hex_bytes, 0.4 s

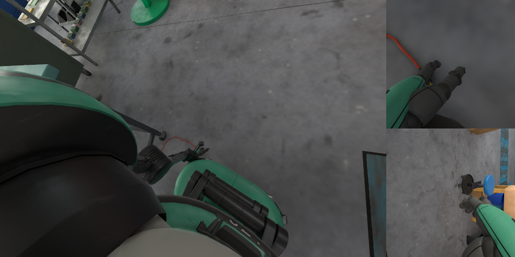R 469 -17 -48, 59 80 -11, -23 30 93, 96, tips 15 -36 106, 21 130 107, 4 130 108, -13 131 104, -30 124 85. L -161 911 41, 55 69 -47, 37 -71 -60, 47, tips 69 -88 86, 34 -146 93, 8 -153 103, -23 -148 93, -49 -124 82. Base. Head 35 50. Camera 981, -26 92 28, 96 28 0

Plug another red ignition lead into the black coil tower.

8008008008008008000008008008008008008008008008008008008008008008007F98098027EC80980C7C28008008008008008007E17DA7C0800800800800800800800800800800800
